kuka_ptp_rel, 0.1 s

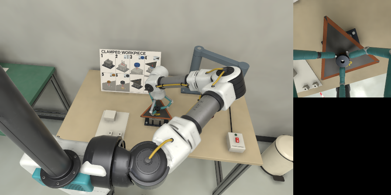R joints 100 42 -125 111 87 -61 -151, 535 -197 91, -1 0 -100, -78 -63 1, 39, tips 0 -26 167, 22 13 167, -22 13 168. Torso joints 485. Base. Camera -166 -232 1016, 65 9 -75, 13 -99 -1

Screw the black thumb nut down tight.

PTP_REL {A1 -0.06, A2 0.05, A3 0.09, A4 0.00, A5 -0.02, A6 -0.05, A7 -0.04}
